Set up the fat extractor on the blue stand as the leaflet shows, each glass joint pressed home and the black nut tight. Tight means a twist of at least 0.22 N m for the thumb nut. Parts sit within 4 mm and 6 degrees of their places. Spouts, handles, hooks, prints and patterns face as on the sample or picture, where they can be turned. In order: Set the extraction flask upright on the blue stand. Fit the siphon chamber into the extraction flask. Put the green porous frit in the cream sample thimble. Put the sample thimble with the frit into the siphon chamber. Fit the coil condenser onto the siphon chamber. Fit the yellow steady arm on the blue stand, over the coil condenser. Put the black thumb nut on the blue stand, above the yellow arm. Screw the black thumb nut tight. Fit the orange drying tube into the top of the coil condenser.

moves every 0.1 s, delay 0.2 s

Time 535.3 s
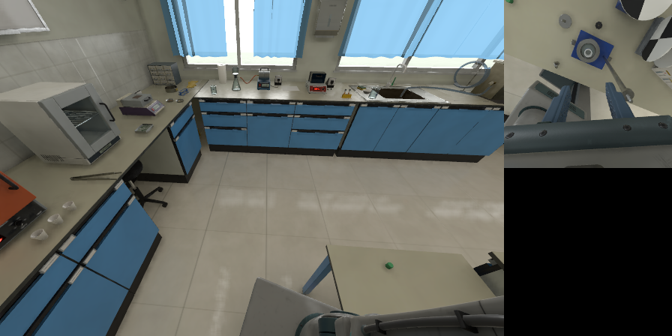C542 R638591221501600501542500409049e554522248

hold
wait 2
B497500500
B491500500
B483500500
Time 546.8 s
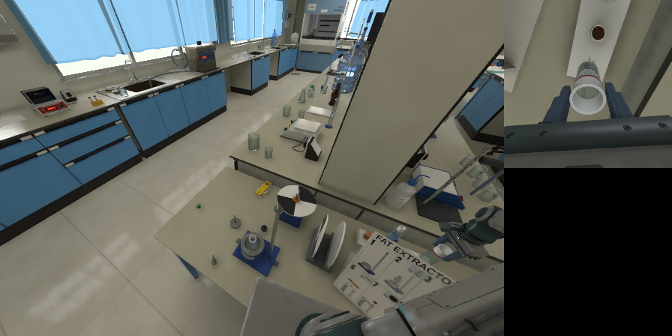C542 R686674319500600500518500598043e627568273

R500500500500500500490
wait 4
R500491500
R500480500500501500500
R499464500500504499500
R496452501500507500500
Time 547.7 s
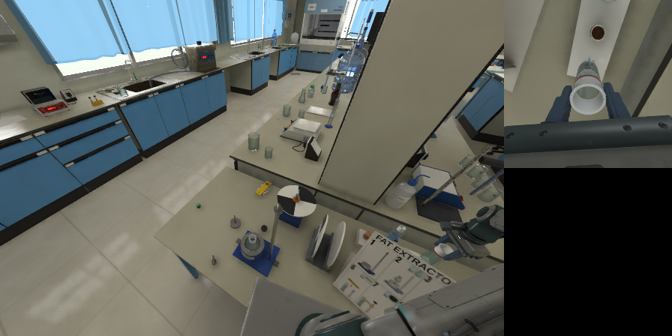C542 R686670319500600500518500598043e626566272

R491443504500513500500
R485441507500519500500
R476443512500524500500
R468446515500526500500
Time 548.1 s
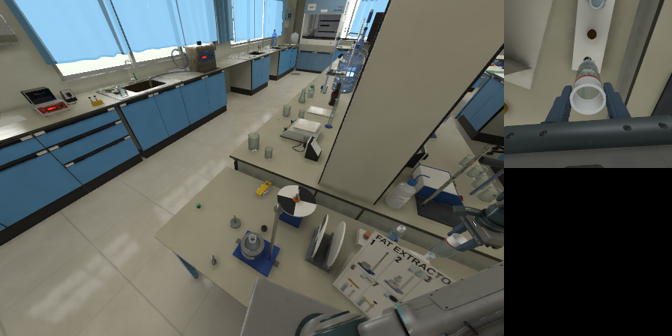C542 R682647321500600500536500593043e617554271

R462451517500527501500
R458455518501528501500
R454461518500530500500
R450465519500531500500
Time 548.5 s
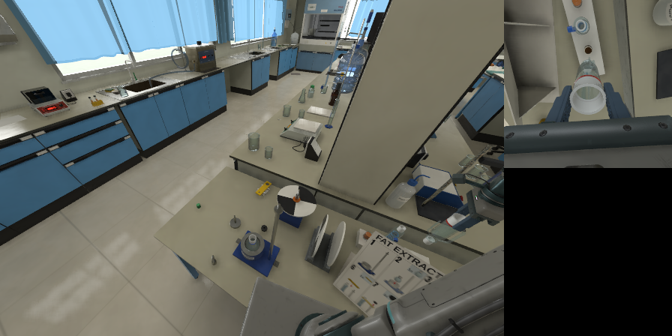C542 R667626328500600500570500571043e602541273

R447469519500532501500
R446472518501534501500
R444475518500534500500
R442477517500535500500
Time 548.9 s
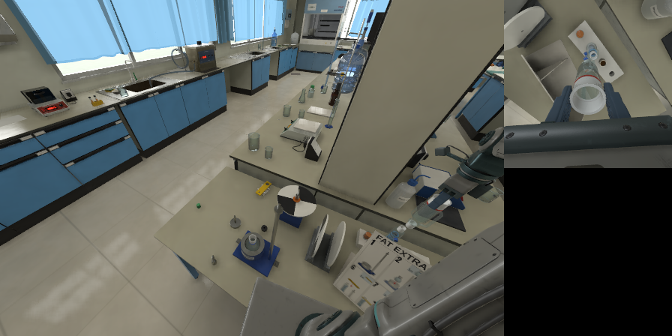C542 R645612335500600500595500531043e584532274

R441480517500535501500
R441483515501535501500
R440486514501535501500
R439488513500536501500
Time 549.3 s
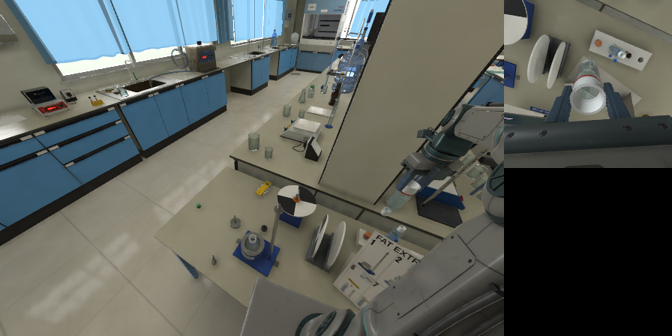C542 R616602343500600500596500473043e569526271

R438490511500535501500
R438493510500535500500
R437495508500534500500
R436497507501533501500
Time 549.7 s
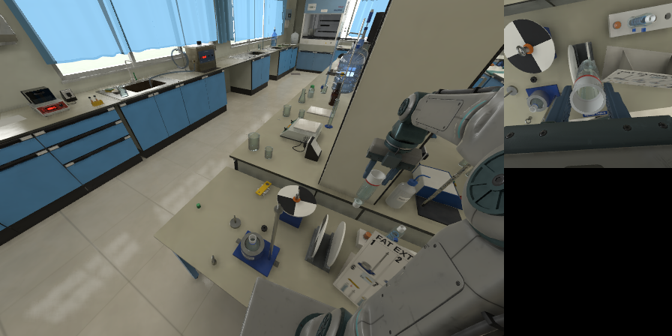C542 R589599348501600500570499429043e558524267

R437499505501532501500
R437501503500531501500
R437504501500529501500
R436507499501528501500
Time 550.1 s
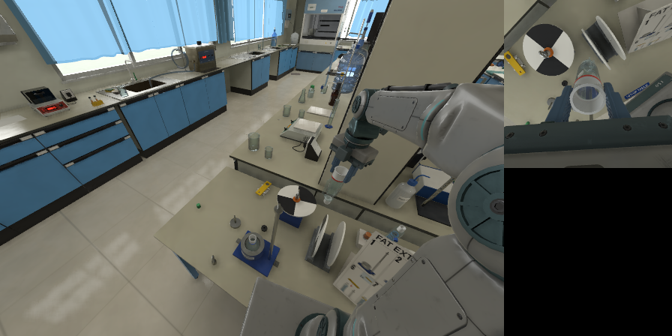C542 R565599349500600500536500407043e552522264

R437511496501526501500
R439514494500524501500
R440518492500521501500
R442522489500517500500
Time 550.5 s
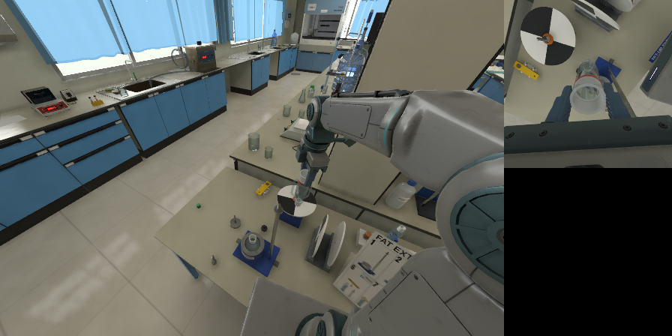C542 R538603348500600500498500400043e548522262

R445527487500510500500
R449533486
R455540485
R462546484
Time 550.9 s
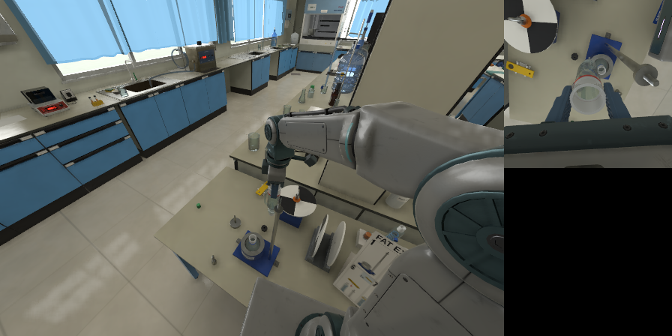C542 R514615342501600500482500402043e546523267

R473548487500500501500e499507527
R483545491e500508529
R492534495
R497523497
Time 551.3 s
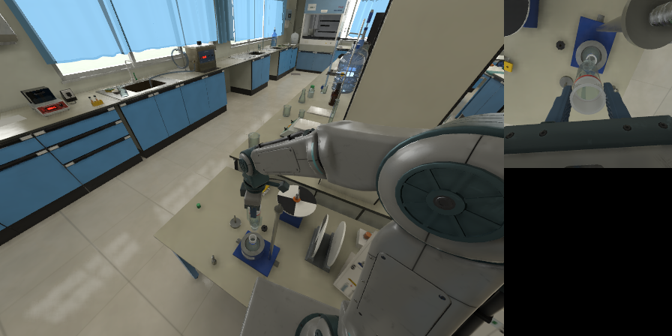C542 R502635336500600500482500402043e545526278

R499511499
hold
hold
R501499500
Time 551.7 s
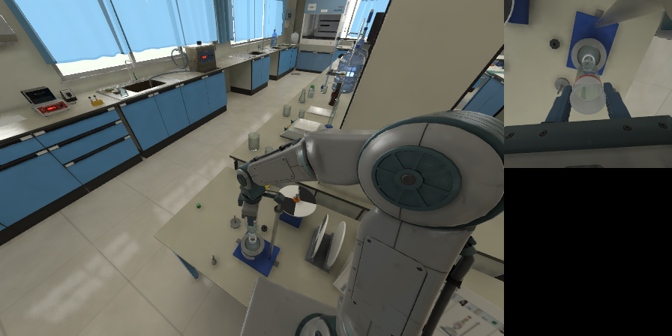C542 R501641336500600500482500402043e544527282

hold
hold
R501506499
R501513498500499500500
R501516498
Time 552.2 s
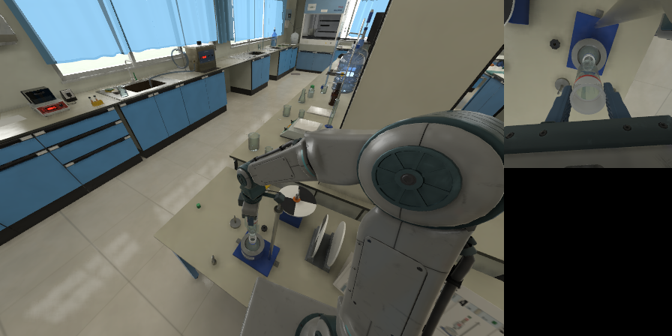C542 R501642336500600500482500402043e544527283

R501515499
R500514500
R500513500
R500510500
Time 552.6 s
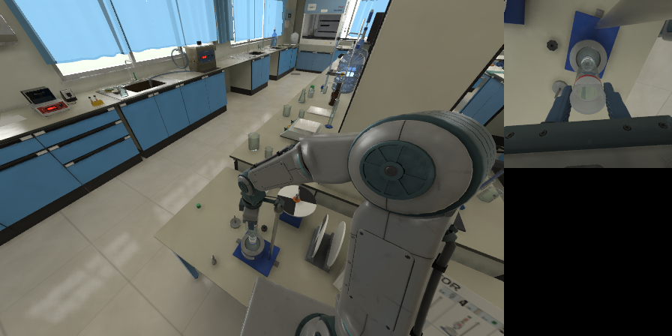C542 R501649335500600500483500401043e543529287

R500508500
R500507500
R500510500
hold
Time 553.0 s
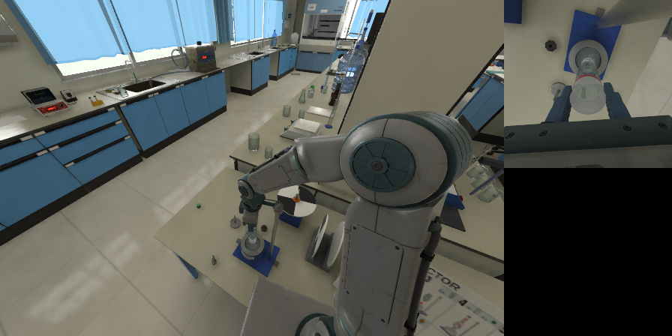C542 R501652336500600500483500402043e543530290

R500509499
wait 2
R500504499
R500500499
R500499499
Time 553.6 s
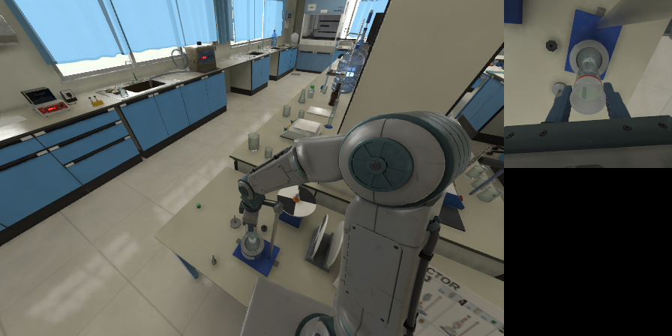C542 R501652336500600501482501402043e543530290

R500499499500500500517
hold
hold
hold
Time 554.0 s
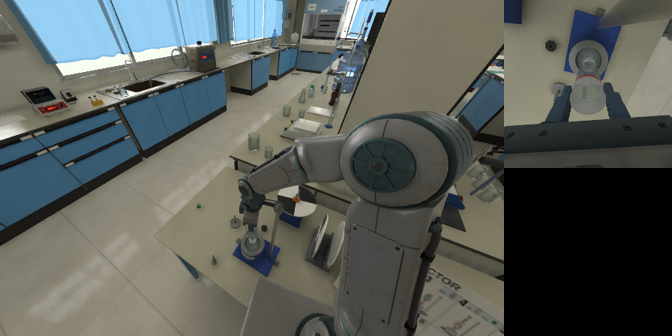C542 R501652335500600500483500402059e543530289

hold
hold
R500492500
R500482500
R499472501500497500500
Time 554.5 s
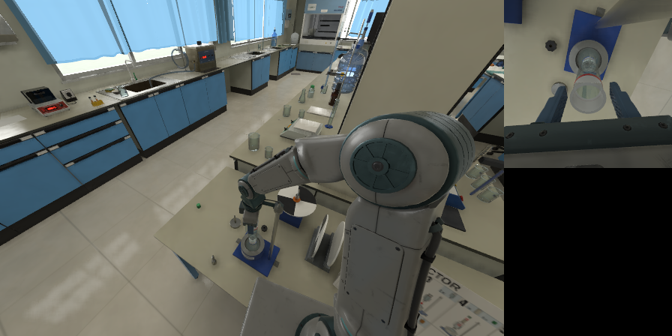C542 R501649335500600500483500402060e543529288

R495467504499494499484
R483470512499489498500
R470478522500484497500
R460492531500478496500e489518540
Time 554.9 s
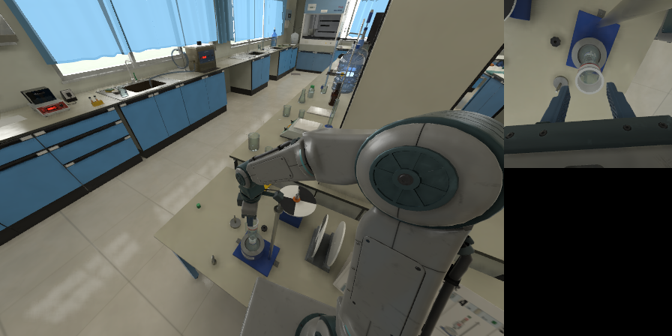C542 R498638338501600500492500400044e543527283

R455504536500474495500e484527551
R455514537501471495500
R454520536502469495500
R456524535503468495500
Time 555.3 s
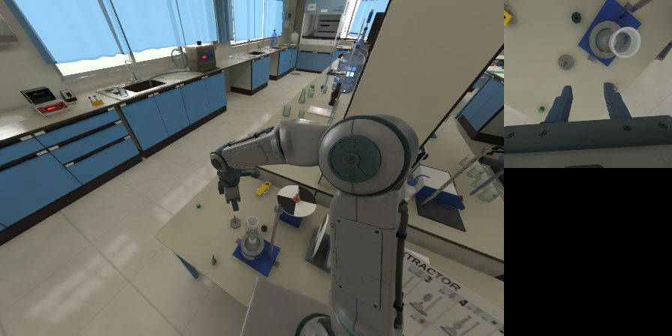C542 R480638352508600502529499404044e536538301

R457528535504466496500
R458532533504465496500
R460533532505466496500e471541527
R465532529505468497500
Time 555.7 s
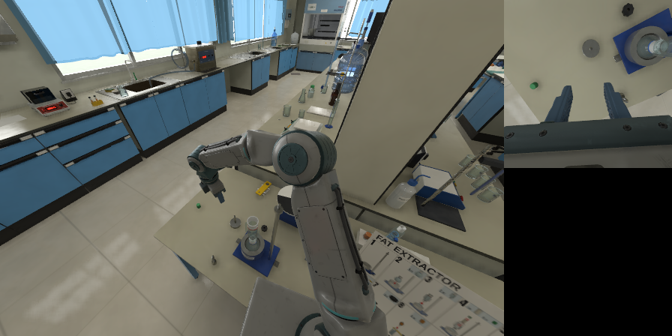C542 R461650366511599510571499430044e522554317

R470529525505472498500
R478521518504479499500
R485514511503487500500
R494507506502494500500
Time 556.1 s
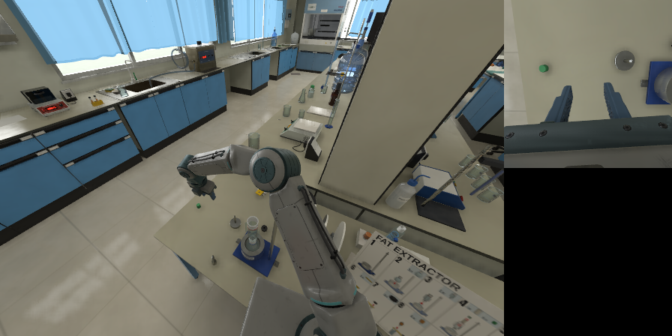C542 R448662377509598520593499463044e513569324

hold
hold
hold
hold
Re495496495
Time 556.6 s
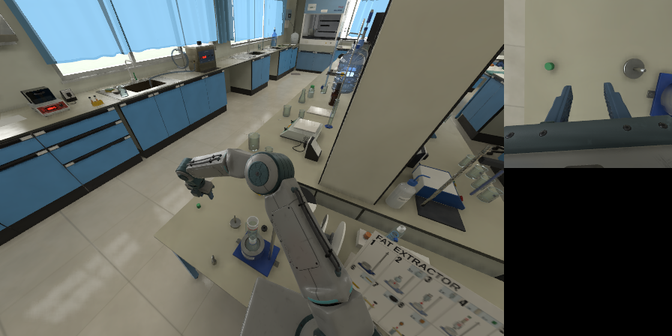C542 R446664378508597522595500468044e511570325

Re489491488
R499499499e485490485
Re484491484
Re484492484
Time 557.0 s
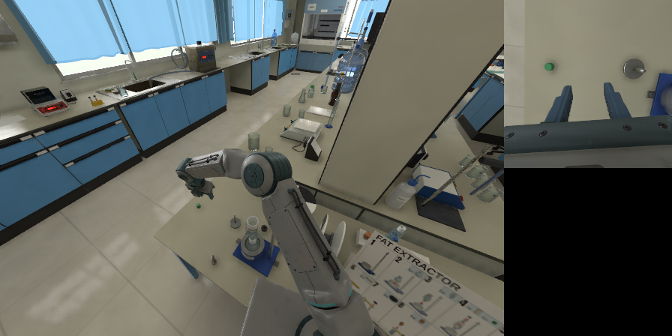C542 R446664378508597522595500468044e508568321

Re485493485
Re485494485
Re486496486
hold
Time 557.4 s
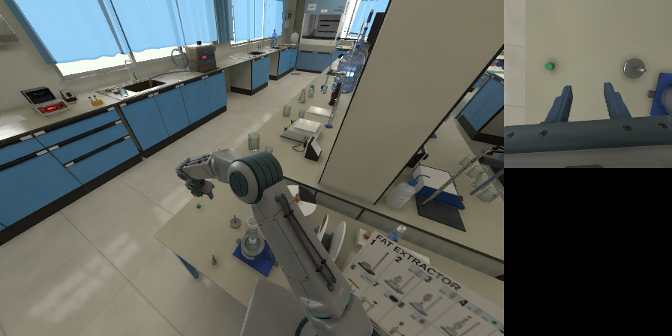C542 R446664378508597522595500468044e501565314

hold
hold
R496504504500495501500
R490509508501490500500
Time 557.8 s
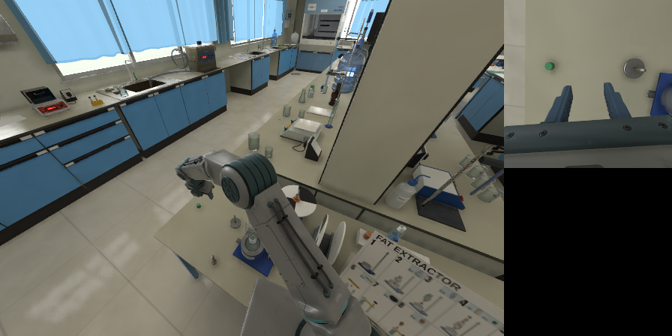C542 R446664378508597522595500468044e499564312

R484518513502485500500
R477525516504481500500
R473532521505477500500
R470537523505474500500
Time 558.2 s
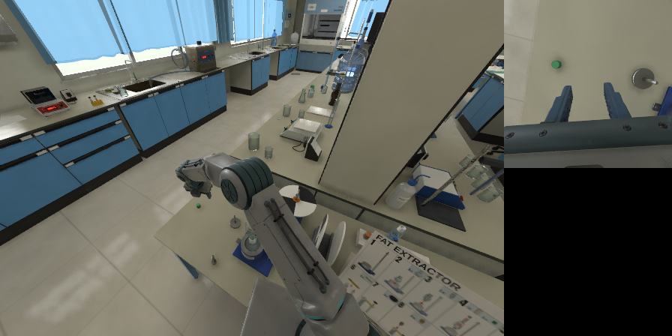C542 R439671383502596526599501488044e496572316

R470541523504475500500
R471541521504477501500
R476539517504481501500
R482534513504485501500
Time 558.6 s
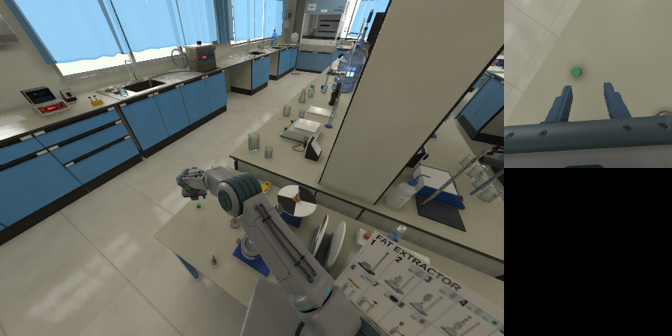C542 R426690394491595531596500528044e492592323

R488525508502489501500
R494516504501493501500
R498508502
hold
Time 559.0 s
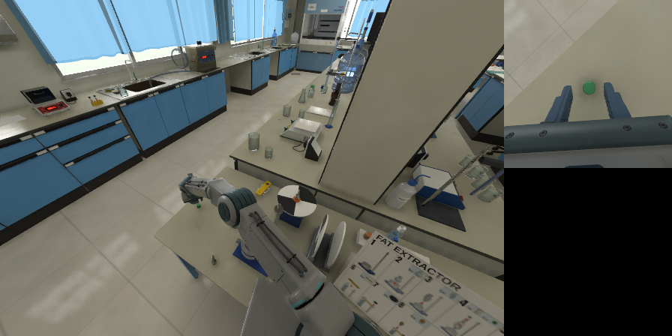C542 R421700396485594531591501541044e490607325

hold
hold
R502508499
R503517498
R502519498
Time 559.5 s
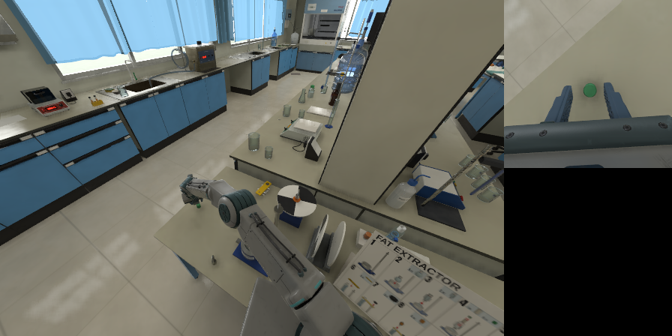C542 R421700397485594532591501541044e490608325

R500515499
R500508499
hold
hold
